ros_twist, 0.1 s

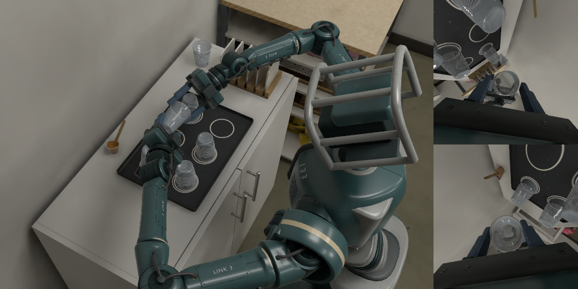R 518 -34 972, 38 86 -34, -64 -2 -76, 61. L 509 33 978, 38 -87 -32, 64 0 77, 61. Base. Camera 26 707 2002, 27 -54 -80, -88 -48 3

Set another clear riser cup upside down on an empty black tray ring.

right_twist: {linear: {x: 0.000, y: 0.000, z: 0.000}, angular: {x: 0.00, y: 0.00, z: 0.00}}
right_gripper: {position: 0.060}
left_twist: {linear: {x: 0.004, y: -0.020, z: 0.000}, angular: {x: 0.00, y: 0.00, z: 0.00}}
left_gripper: {position: 0.058}
cmd_vel: {linear: {x: 0.000, y: 0.000}, angular: {z: 0.00}}
